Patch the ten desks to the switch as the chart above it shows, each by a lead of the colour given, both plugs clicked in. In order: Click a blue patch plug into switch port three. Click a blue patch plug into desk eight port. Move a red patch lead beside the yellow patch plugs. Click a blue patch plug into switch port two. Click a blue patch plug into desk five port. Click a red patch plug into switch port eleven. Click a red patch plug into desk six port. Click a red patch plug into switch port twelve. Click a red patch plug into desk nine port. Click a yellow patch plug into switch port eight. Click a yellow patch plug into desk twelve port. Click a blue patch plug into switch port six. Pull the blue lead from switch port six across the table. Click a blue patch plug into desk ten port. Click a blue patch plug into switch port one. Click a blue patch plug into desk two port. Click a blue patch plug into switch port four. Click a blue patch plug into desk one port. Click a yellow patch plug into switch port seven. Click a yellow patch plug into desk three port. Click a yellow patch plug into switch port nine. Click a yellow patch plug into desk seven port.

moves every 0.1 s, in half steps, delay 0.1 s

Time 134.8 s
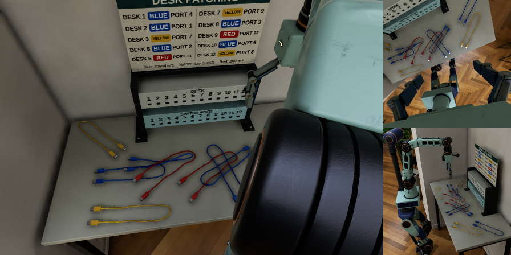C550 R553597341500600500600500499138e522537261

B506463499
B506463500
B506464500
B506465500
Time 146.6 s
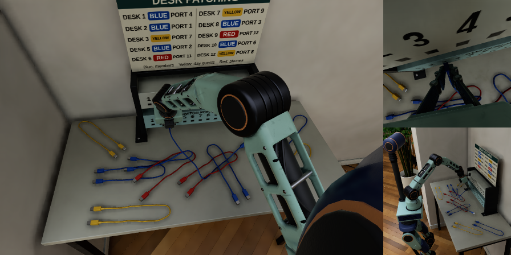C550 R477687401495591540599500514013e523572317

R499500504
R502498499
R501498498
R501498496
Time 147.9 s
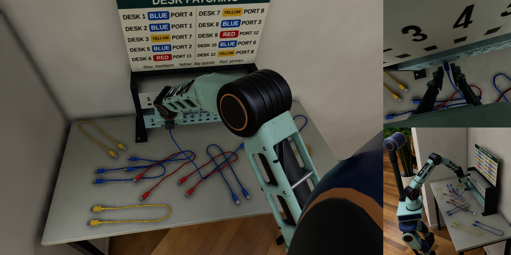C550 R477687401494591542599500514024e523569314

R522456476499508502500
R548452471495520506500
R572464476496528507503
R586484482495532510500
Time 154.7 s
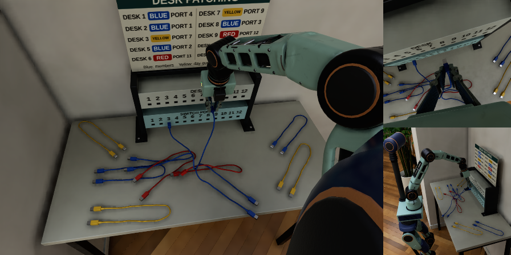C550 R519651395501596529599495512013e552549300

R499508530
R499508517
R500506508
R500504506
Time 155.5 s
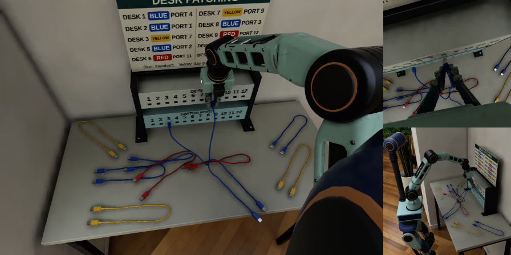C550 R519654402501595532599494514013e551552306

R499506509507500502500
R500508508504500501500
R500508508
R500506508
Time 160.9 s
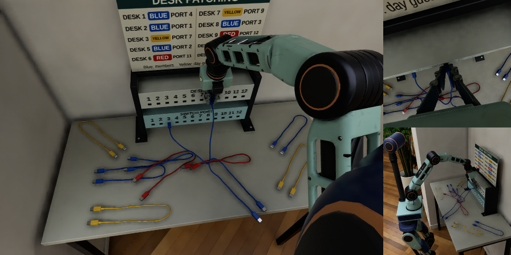C550 R518656408501594533599494514013e550556311

R502500501
R502500501
hold
R499498498
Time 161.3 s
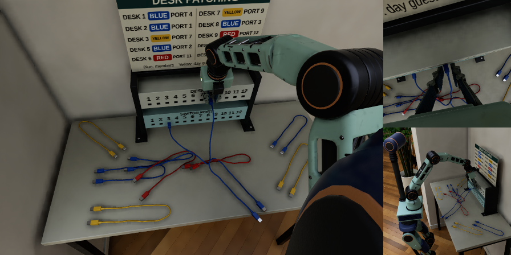C550 R519656409501594535599494514024e550555310

R499480496500498500500
R501462491500494500500e517488486
R509464476496482499500e530482480
R519484459491470499503
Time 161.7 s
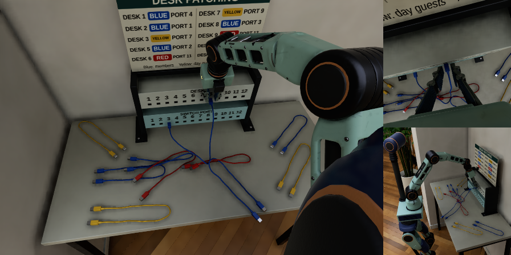C550 R519651408500594535599494516024e552554308

R521504454491466499503
R524520455491464499500
R524530461491464499500
R524534463489464497500
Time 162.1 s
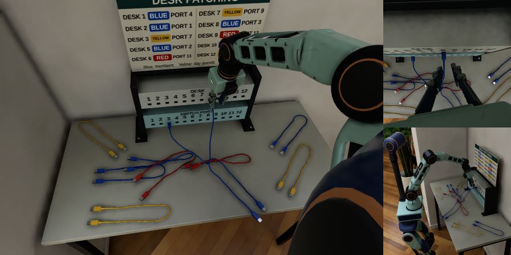C550 R524652397493596527590495543027e561550303

R522536464489464497500
R522536464491464497500
R522538464492464494500
R520538464492464494500
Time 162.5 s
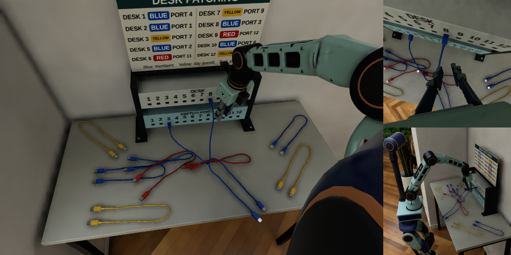C550 R528659390489598519577496564027e566551304

R520536464492464494500
R522536464492464494500
R520536464494464494500
R519536467493464492500
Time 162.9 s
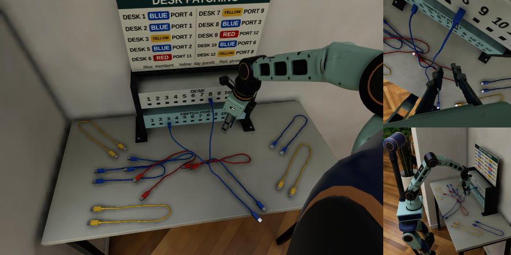C550 R533667382489599510556497583027e570552305

R520536464493464492500
R519536465496464493500
R519540467495464491500
R518540469497466490500
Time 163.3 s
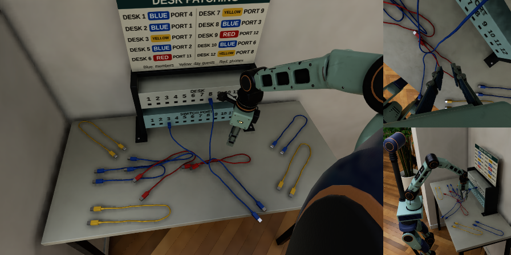C550 R538676373493600503527499596027e573554308

R515542473498468492500
R511542476498470492500
R508542485498480494500
R503538491499490496500
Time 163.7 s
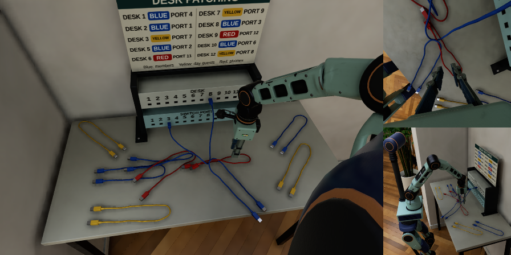C550 R541686367499600500503500600027e574557311

R501522496
hold
hold
hold
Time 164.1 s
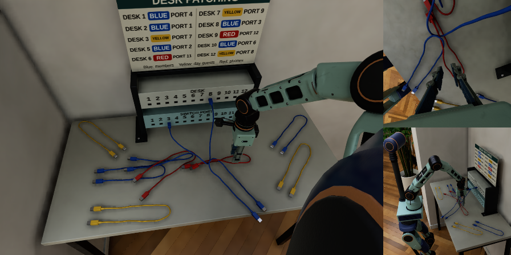C550 R541690367500600500500500600027e573558312

R499522498500498500495
R499546496
R499552496500498500500
R499544498500498500500
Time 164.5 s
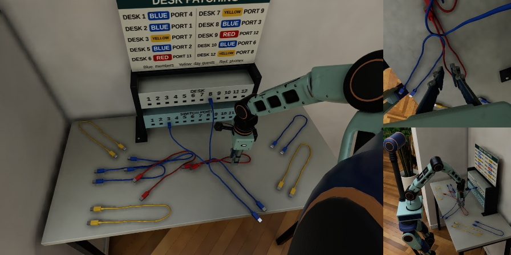C550 R541696366500600500499500600022e573560315

R499532498
R500522500
R500510500e506506505
hold
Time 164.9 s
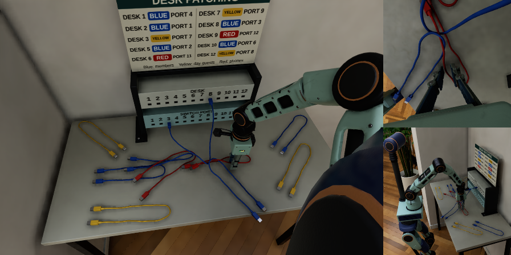C550 R541703366500600500499500600022e572564319

hold
R500500500500500500478
hold
hold
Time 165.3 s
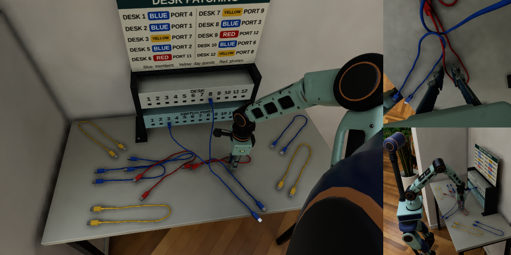C550 R541703366500600500499500600016e573565319

hold
hold
hold
hold
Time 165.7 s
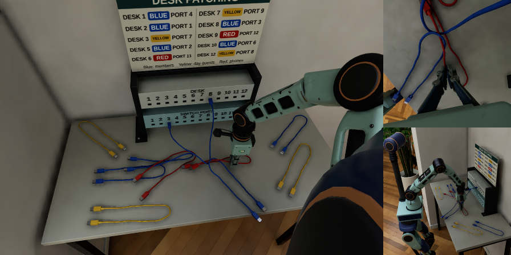C550 R541703366500600500499500600003e573565319

hold
R507484504
R517468507
R528454508
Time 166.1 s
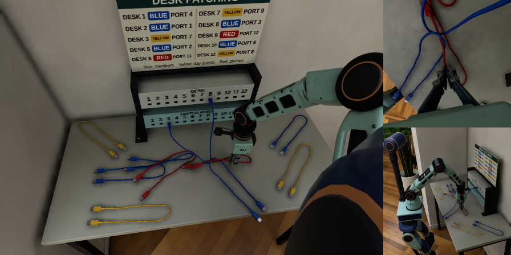C550 R543699367500600500499500600003e574563317

R535444512500502500500
R541440517500504500500
R542440521500506500500
R542444521500508500500
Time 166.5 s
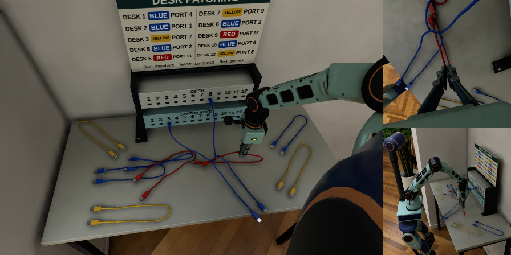C550 R550688370500600501501499600003e578559312

R542444521500508500500
R543442518498506501500
R541440519498506501500
R541440517499508498500
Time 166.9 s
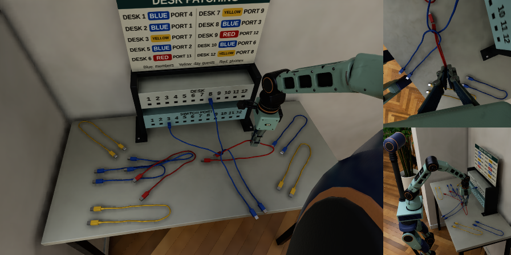C550 R559675374499600500506500600003e581555306

R540440515499508498500
R541438517500508500500
R541438517500508500500
R540438515500510500500
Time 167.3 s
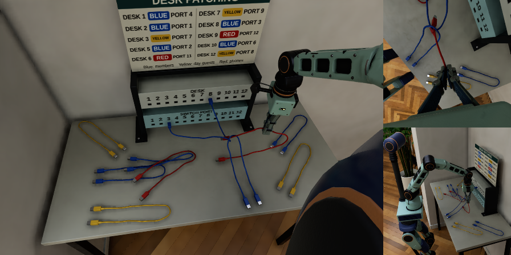C550 R570660378500600500513500599003e583552300

R535440512500510500500
R533442513500508500500
R528450510500506500500
R523462508499506498500
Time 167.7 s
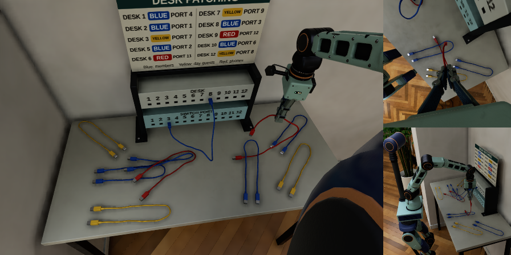C550 R576648381500600500519500598003e583550297

R516474505
R507488504
hold
hold
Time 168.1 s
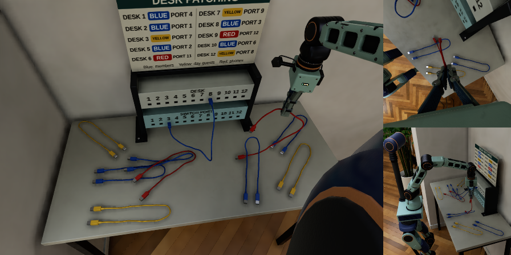C550 R579644382500600500521500598003e584550297

hold
hold
hold
hold
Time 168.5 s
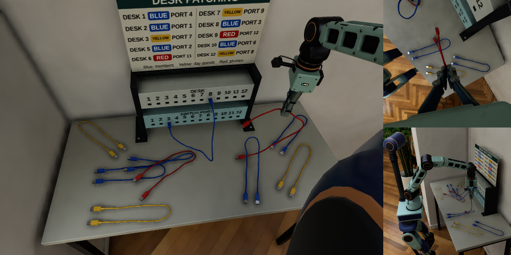C550 R579644382500600500521500598003e584550297

hold
hold
hold
hold
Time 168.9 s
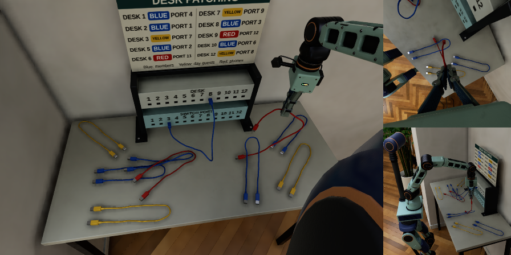C550 R579644382500600500521500598003e584550297

hold
hold
hold
hold
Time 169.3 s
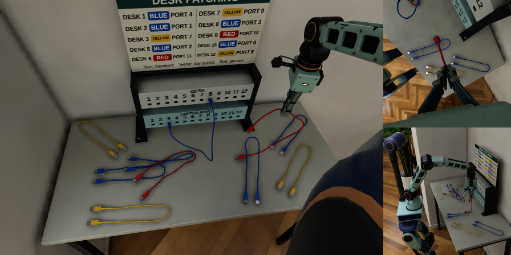C550 R579644382500600500521500598003e584550297

hold
hold
hold
hold
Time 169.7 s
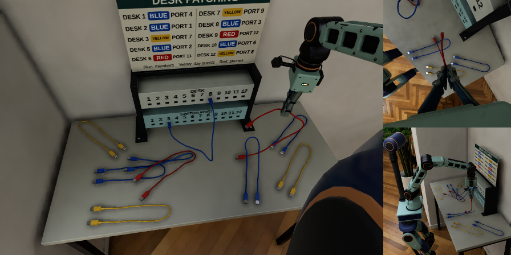C550 R579644382500600500521500598003e584550297

hold
hold
hold
hold
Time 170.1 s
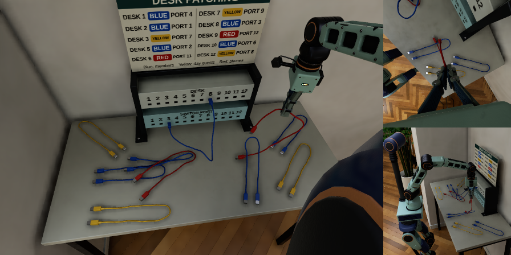C550 R579644382500600500521500598003e584550297

hold
hold
hold
hold
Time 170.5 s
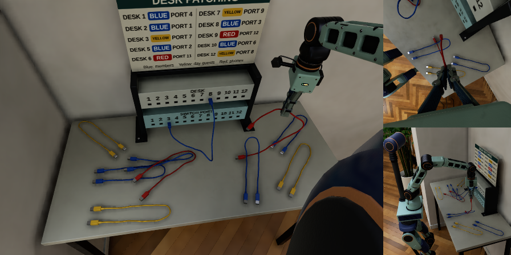C550 R579644382500600500521500598003e584550297

hold
hold
hold
hold
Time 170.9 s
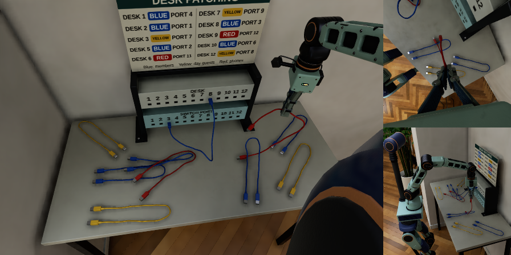C550 R579644382500600500521500598003e584550297

hold
hold
hold
hold
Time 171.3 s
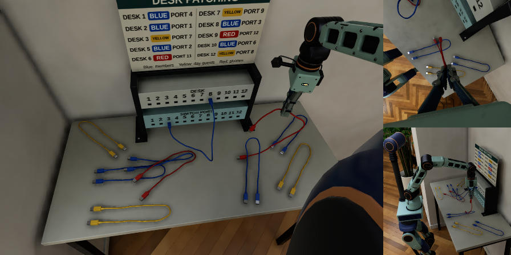C550 R579644382500600500521500598003e584550297

hold
hold
hold
hold
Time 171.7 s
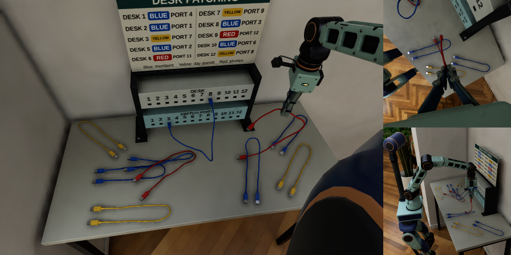C550 R579644382500600500521500598003e584550297

hold
hold
hold
hold
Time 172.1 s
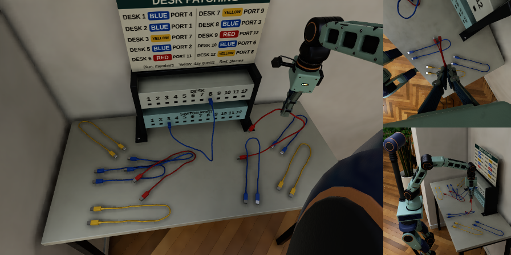C550 R579644382500600500521500598003e584550297

hold
hold
hold
hold
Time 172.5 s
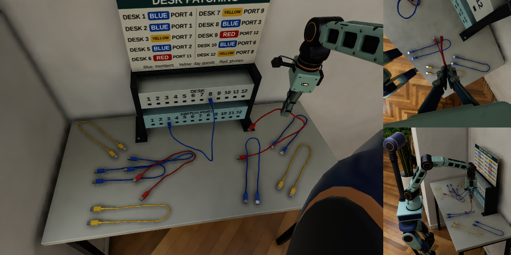C550 R579644382500600500521500598003e584550297

hold
hold
hold
hold
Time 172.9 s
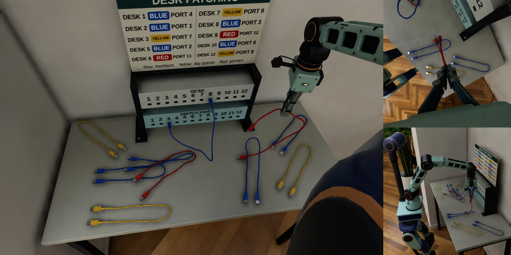C550 R579644382500600500521500598003e584550297

hold
hold
R514516490500504500500
R526534482500508500500
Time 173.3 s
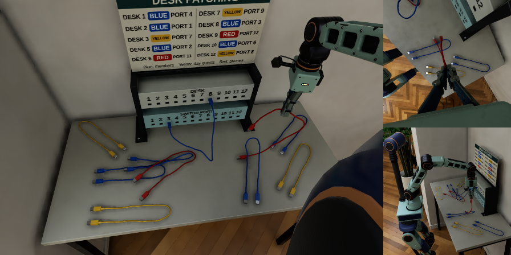C550 R580645381501600500522500598003e584550297

R537548476501514502500
R540560473501516502500
R541566471500516500500e524506495
R543566470500518500500
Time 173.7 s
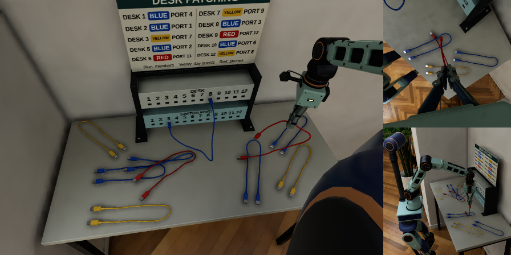C550 R588658375500600500533500594003e588551295

R543566470500518500500
R543566470500516500500
R541568471499516498500
R541566471499518498500
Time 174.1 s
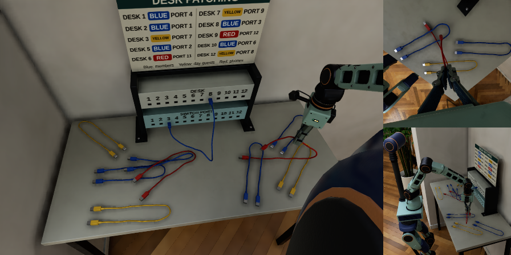C550 R598673369500600500545500589003e593553296

R543566470502518499500
R543566470502516499500
R541568471500518500500
R536568474500518500500
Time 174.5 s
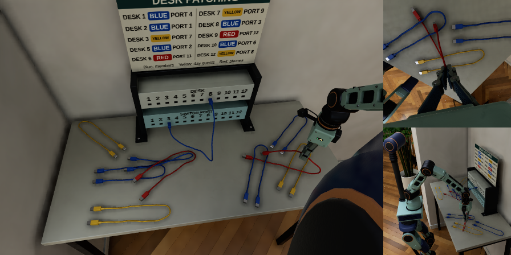C550 R607688362499600500557500582003e598557299

R531566478500514500500
R524562482499512498500
R514548491501508498500
R505536496501504498523
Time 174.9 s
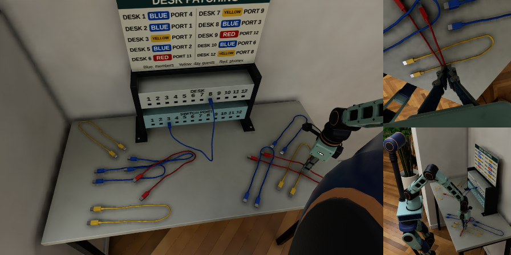C550 R612701358500600500564500577003e602563303

R501518498
R500504500500500500500
hold
R500500500
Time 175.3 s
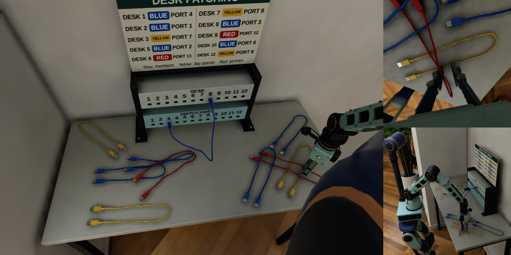C550 R613703358500600500565500576026e603564304

hold
R500498500500500500522
R500478500
R500456500
R499440498
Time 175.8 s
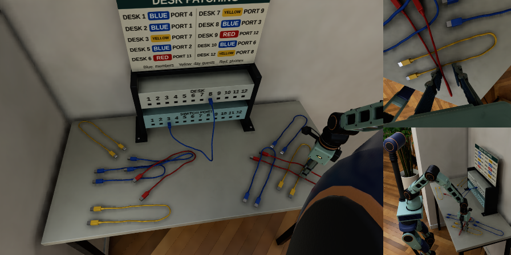C550 R613702358500600500565500576038e602563303

R500436500
R500446500
R500462500
R500480500
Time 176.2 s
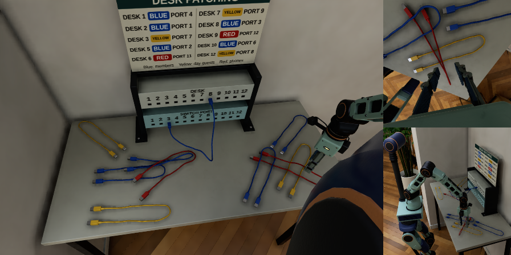C550 R613688358500600500564499576048e598556296

hold
hold
hold
R488498493501490502478
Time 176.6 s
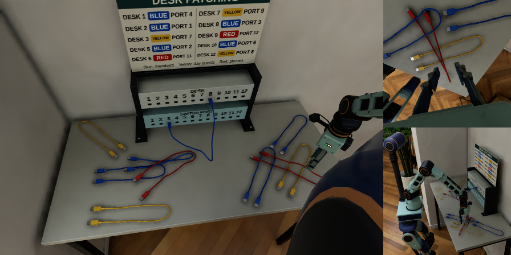C550 R613686358500600500564500576048e598555295

R475496487503478503500
R469496480504472505500
R466498479504468507500
R467500481505464509500
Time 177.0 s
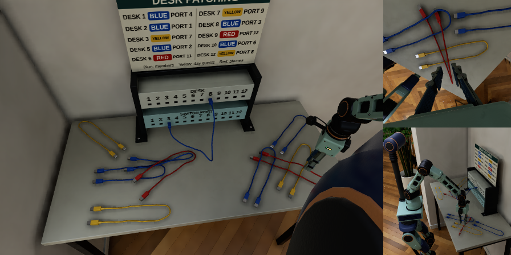C550 R607685355497600502551500586026e598553291

R466500479503464510500
R464500480502464508500
R465500481502464508500
R465500481501464510500e524506482
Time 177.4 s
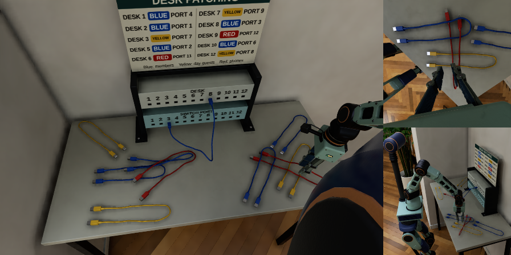C550 R601685351491600503529500596026e600552287

R467502481499466511500
R467502481500466508500
R465500481500466508500
R465500481499466509500
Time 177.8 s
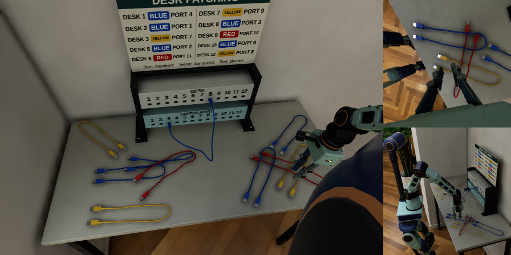C550 R592685346483599500498500600026e605554284

R467502481499464509500
R465502481497464509500
R465500481497466509500
R466500483497466509500
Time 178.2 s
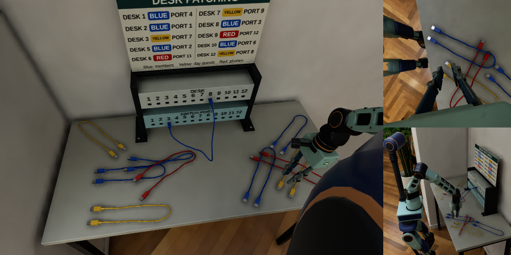C550 R585685342478597494474500597026e607555284

R466502483497466509500
R466502483496464507500
R463502482496464507500
R464502484494466508500
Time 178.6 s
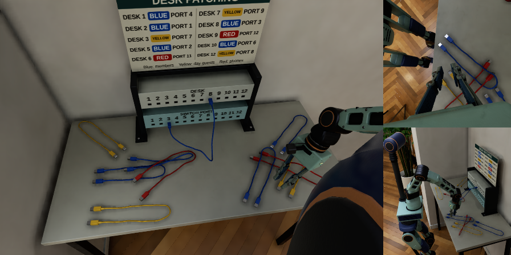C550 R578686338475596485449500586026e610558286

R464504484494466506500
R466508483494466506500
R463510482494464506500
R468514485494468506500
